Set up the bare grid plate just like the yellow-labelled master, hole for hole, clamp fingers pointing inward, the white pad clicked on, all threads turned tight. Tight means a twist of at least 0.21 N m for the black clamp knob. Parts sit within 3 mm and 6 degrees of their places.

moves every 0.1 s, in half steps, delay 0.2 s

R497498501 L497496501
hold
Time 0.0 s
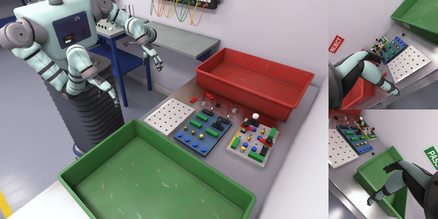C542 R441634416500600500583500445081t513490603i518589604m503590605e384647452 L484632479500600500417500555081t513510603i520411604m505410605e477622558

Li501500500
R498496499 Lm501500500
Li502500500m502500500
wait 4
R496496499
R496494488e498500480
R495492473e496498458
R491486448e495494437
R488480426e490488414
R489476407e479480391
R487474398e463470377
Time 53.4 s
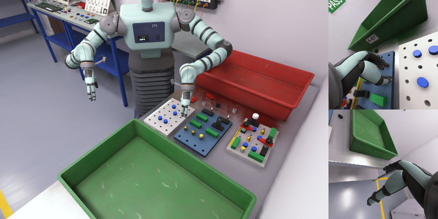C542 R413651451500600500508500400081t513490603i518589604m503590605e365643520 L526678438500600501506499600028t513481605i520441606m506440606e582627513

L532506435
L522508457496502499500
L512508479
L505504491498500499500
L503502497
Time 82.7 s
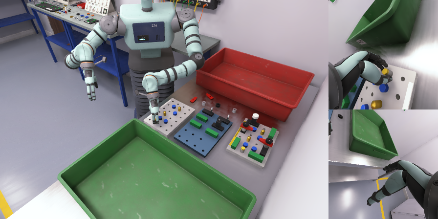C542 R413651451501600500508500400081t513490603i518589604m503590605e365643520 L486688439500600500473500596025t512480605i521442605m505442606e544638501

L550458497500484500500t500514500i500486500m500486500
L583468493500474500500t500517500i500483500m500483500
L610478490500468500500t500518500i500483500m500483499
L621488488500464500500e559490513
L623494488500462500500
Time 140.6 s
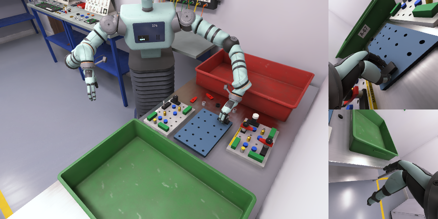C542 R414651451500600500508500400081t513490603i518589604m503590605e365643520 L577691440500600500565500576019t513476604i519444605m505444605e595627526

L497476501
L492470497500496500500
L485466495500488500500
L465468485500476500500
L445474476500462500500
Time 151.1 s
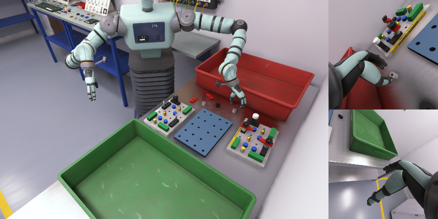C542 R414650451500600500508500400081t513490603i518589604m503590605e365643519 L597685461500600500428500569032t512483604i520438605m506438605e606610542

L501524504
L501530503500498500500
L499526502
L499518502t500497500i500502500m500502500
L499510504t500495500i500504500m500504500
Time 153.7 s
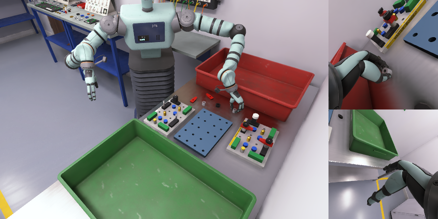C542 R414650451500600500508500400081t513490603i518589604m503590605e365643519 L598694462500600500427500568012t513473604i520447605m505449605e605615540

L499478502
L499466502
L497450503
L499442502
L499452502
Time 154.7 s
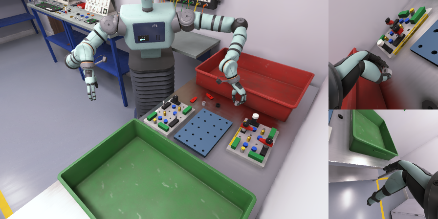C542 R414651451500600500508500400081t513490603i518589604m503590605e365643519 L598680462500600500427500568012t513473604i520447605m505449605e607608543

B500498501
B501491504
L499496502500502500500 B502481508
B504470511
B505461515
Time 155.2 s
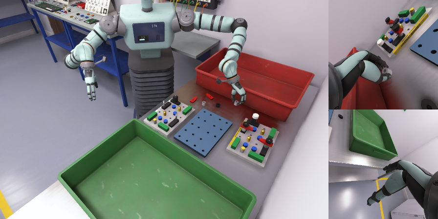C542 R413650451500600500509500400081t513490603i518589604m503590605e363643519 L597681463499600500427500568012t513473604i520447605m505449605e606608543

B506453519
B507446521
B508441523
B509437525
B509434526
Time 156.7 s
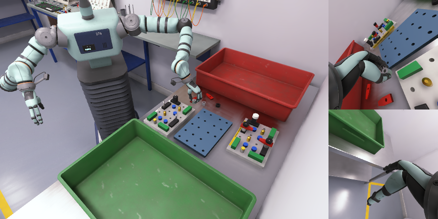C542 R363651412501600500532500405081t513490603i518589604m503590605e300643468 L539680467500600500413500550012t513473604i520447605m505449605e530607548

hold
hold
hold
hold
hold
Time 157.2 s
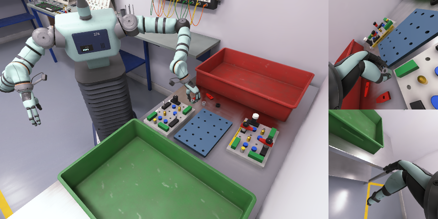C542 R362650411500600500533500406081t513490603i518589604m503590605e297643464 L538680467500600500413500549012t513473604i520447605m505449605e526607548

L496484501
L490472503
L473462505500502500500
L450458503
L419466501500504500500t499489497i499507498m501505498
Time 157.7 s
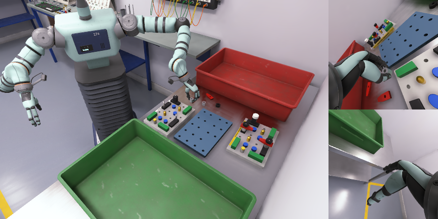C542 R362651411500600500533500406081t513490603i518589604m503590605e297643465 L536676467500600500413500549012t513473604i520447605m505449605e526606549

L396478501500506500500t499488496m501506498
L389488501500506500500
L395498503500506500500t501487496
L412504503502506501500
L431506503502504501500
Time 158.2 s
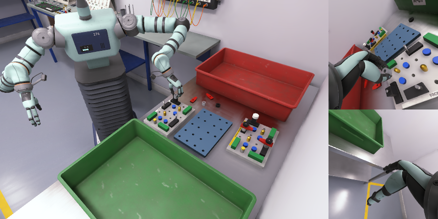C542 R362651411500600500533500406081t513490603i518589604m503590605e297643465 L512671468501600499415501553012t511473604i520448605m506448605e526605545

L454508503
L476506502500502500500
L489504502
Lt503488496
L499498502
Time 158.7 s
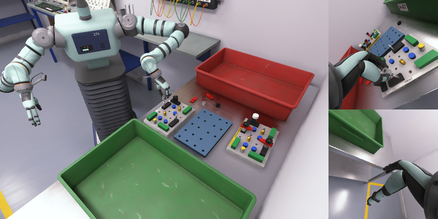C542 R362651411500600500533500406081t513490603i518589604m503590605e297643465 L498673468501600500417501555012t511473604i520448605m506448606e524610538

hold
hold
L499500502
L499504502
L499508502
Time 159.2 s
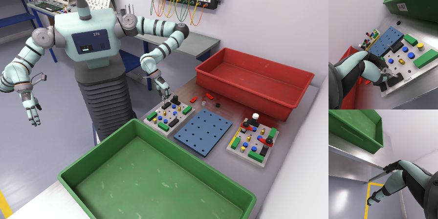C542 R362651411500600500533500406081t513490603i518589604m503590605e297643465 L498673468501600500417500556012t512473604i520448605m506448605e524611537

L499508502
L499508502
L499508502
L499508502
L499508502
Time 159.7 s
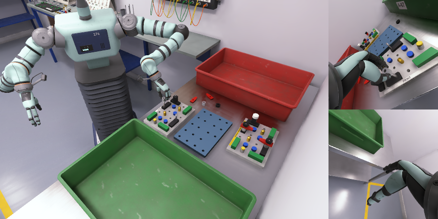C542 R362651411500600500533500406081t513490603i518589604m503590605e297643465 L498676468501600500417500556012t512473604i520448605m506448605e524612537

L499510502
L499510502t503487496m499506497e499502496
L499508502
L499506502
L499508502
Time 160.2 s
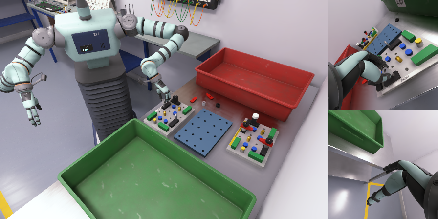C542 R362651411500600500533500406081t513490603i518589604m503590605e297643465 L498679468501600500417500556012t513473604i520448605m506449605e524613537

L499508502
L499508502
L499508502
L497508501
L497508501
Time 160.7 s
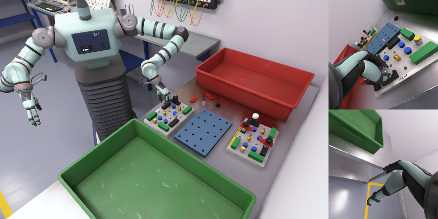C542 R362651411500600500533500406081t513490603i518589604m503590605e297643465 L498682468501600500417500556012t514473604i520448605m505449605e524615536

L499508502
L499508502
L499508502
L499508502
L499508502
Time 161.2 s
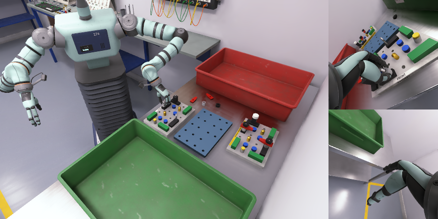C542 R362651411500600500533500406081t513490603i518589604m503590605e297643465 L498685468501600500417500556012t514473604i520448605m505449605e523617536

L499504502t500487496
hold
hold
L499498502
hold
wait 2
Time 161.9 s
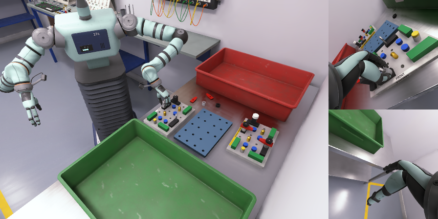C542 R361651411500600500533500406081t513490603i518589604m503590605e297643465 L498687468501600500417501556012t514473604i520448605m505449605e523618536

L499498502
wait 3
Lt500488496m500505498
Lt500494498i499503499m500502499
Lt500501500i500499500m500499500
hold
Lt500502500i500499500m500498500
Lt500502500i500498500m500498500
Lt500503500i500497500m500496500
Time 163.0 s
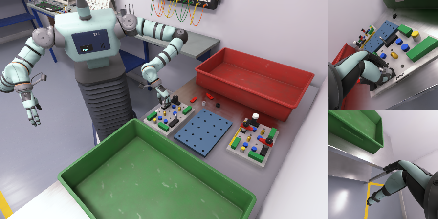C542 R362651411500600500533500406081t513490603i518589604m503590605e297643465 L498687468501600500417500556016t513475604i520446605m505447605e523618536

L499496502t500503500i500496500
Li500498500m500497500
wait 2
L499496502t500503500i500498500m500497500
L500492500
L500482500i500498500
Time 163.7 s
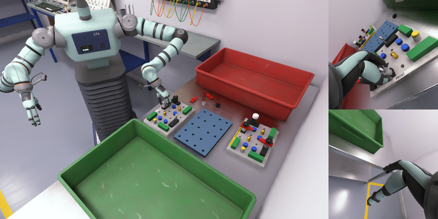C542 R362650411500600500533500406081t513490603i518589604m503590605e297643465 L498687468501600500417500556023t513478604i520442605m505443605e523618536

L499470502
L499458502
L503450503
L520454505t500502500i500498500m500498500
L543466509
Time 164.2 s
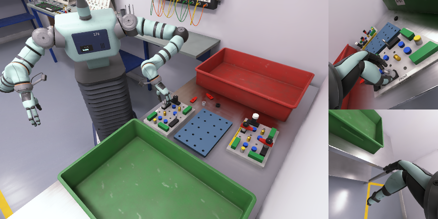C542 R362651411500600500533500406081t513490603i518589604m503590605e297643465 L498681468501600500417501556028t513481604i520440605m505440605e524615537

L571476515
L593484520
L605488522
L611492522
L613496523
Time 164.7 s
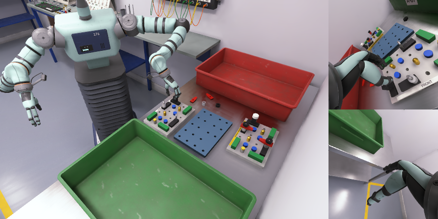C542 R362651411501600500533500406081t513490603i518589604m503590605e297643465 L513673471500600500417500556031t513482604i520438606m505438605e526606547

L615502524
L607512521
L597522520
L577530517
L551538512e501518490
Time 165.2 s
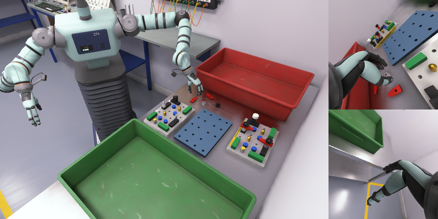C542 R362650411500600500533500406081t513490603i518589604m503590605e297643465 L543674476500600500417500556032t513483604i520438606m505438605e526600558

L527536507e502516484
L509524503e501518490
L499514502e501514492
hold
L497498501
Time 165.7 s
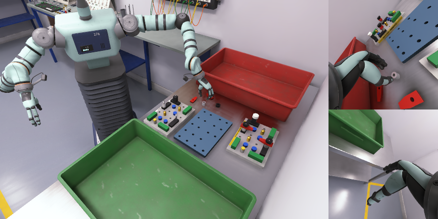C542 R362651411500600500533500406081t513490603i518589604m503590605e297643464 L557683479500600500417500556032t513483604i520438606m505438605e526604557

hold
hold
L500498500
L499506502
L499516504
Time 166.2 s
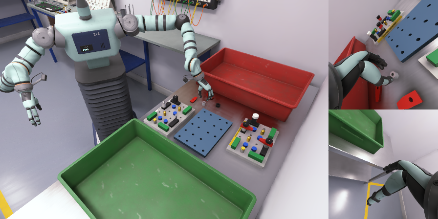C542 R362650411500600500533500406081t513490603i518589604m503590605e297643465 L557685479500600500417500556032t513483604i520438606m505438605e526604557

L497526501500498500500
L497532501499498502500
L499526502
L499518502t500497500i500503500m500502500
L497510501t500495500i500506500m500505500
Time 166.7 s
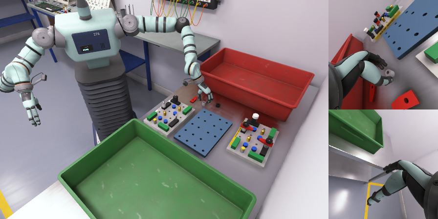C542 R362650411500600500533500406081t513490603i518589604m503590605e297643465 L557691479500600500416500555032t513483604i520438606m505438605e526608555

L497504501i500505500
Lt500499500i500501500m500501500
Lt500494499i500503499m500502499
Lt500497500i500503500m500504500
Lt500496500i500505500
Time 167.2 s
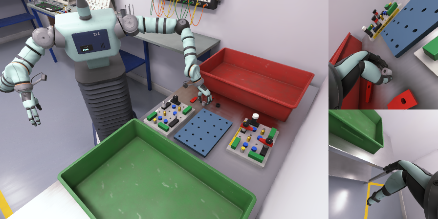C542 R362650411500600500533500406081t513490603i518589604m503590605e297643465 L557694479500600500416500555023t513479604i520443606m505442605e526610554

Lt500498501m500504501
Lt499497500i500505500m500504500
Lt499501500i500505500m500501500
Lt500499500i500502500
Lt501493498i499502499m500503499
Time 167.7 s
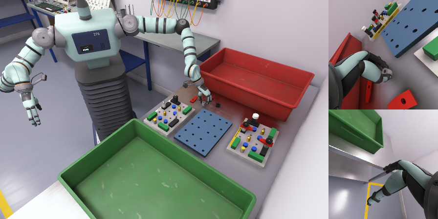C542 R362650411500600500533500406081t513490603i518589604m503590605e297643465 L557694479500600500416500555015t513475605i520448606m505447606e526610554

Lt501487496i499503498m500505498
Lt501490498i499502499m500504499
Lt501491498i499504499
Lm500505498
Lt501491497i499505498
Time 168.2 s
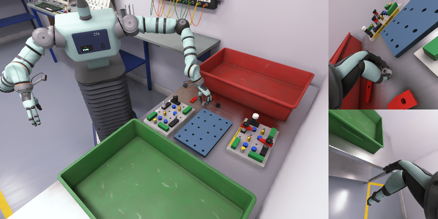C542 R362650411500600500533500406081t513490603i518589604m503590605e297643465 L557694479500600500416500555013t513473604i520449605m505447605e526610554

hold
Lt501490497
L499492502m499506498
L497488501
L497478501t501489497
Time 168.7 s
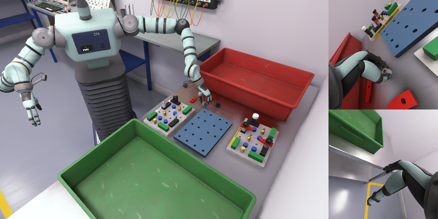C542 R362650411500600500533500406081t513490603i518589604m503590605e297643465 L557694479500600500416500555012t513473604i520449605m506447605e526610554

L496464499i499505499
L491444495
L483430488i499506498
L465424473t500489496
L446428455t500488496i499507498m500507497
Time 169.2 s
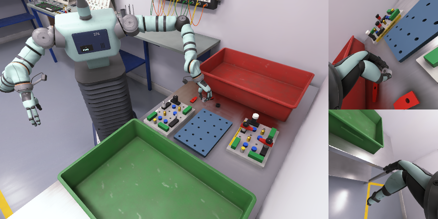C542 R362650411500600500533500406081t513490603i518589604m503590605e297643465 L556685478500600500416500555012t513473604i520449605m505448605e526606556

L430446439i499506498
L418464426
L411482422
L413492422e488528415
L415498428
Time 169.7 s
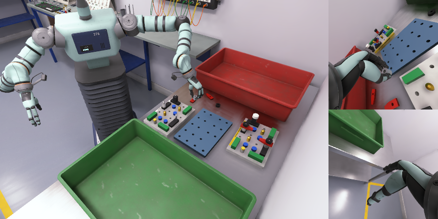C542 R362651411500600500533500406081t513490603i518589604m503590605e297643465 L538671462500600500416500555012t513473604i520449605m505448605e526604549

L422500434501502498500
L435502445
L450506457
L467508473
L481506487497500501500
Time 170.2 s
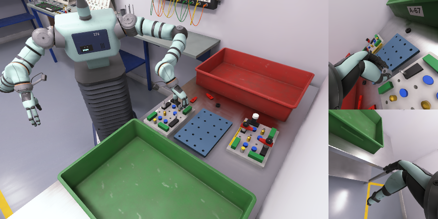C542 R362651411500600500533500406081t513490603i518589604m503590605e297643465 L518672444501600501417500555012t513473604i520449605m505448605e521611529

L493502495
L498500499
hold
hold
hold
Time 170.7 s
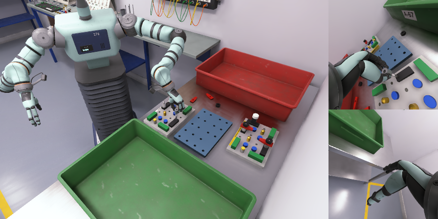C542 R362650411500600500533500406081t513490603i518589604m503590605e297643465 L514673441500600500417500555012t513473604i520449605m505448605e519614524

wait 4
L499500504
L499504504
L499506504
L497506503
L497508501
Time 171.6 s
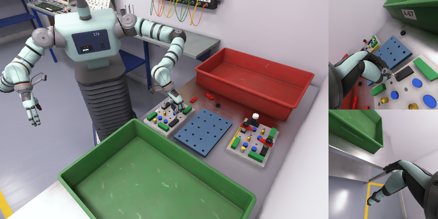C542 R362651411500600500533500406081t513490603i518589604m503590605e297643465 L514674441500600500417500555012t513473604i520449605m505448605e519614524

L499508502
L501508503
L499508502
L499508502
L499508502
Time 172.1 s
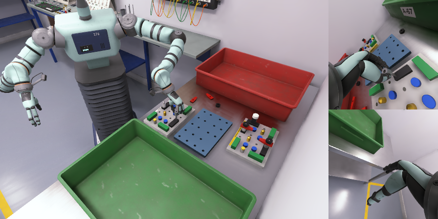C542 R362651411500600500533500406081t513490603i518589604m503590605e297643465 L514677441500600500417500555012t513473604i520449605m505448605e519616524

L499508502
L499508504
L499508504
L499508502
L499508502
